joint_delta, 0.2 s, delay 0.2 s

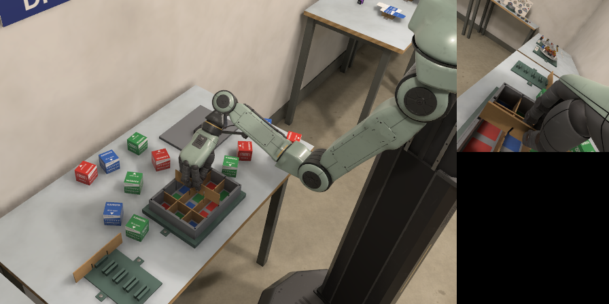R joints 74 20 87 46 -102 -73, 364 -424 99, 12 10 -99, 97 21 13, 0, tips 19 45 148, 30 62 150, 7 63 149, -14 52 68. Torso joints 699. Base. Camera 987 362 1189, -50 -53 -69, -78 62 9

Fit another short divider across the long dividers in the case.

R500494494497516484500t501514495i499494498m500495498r500500500
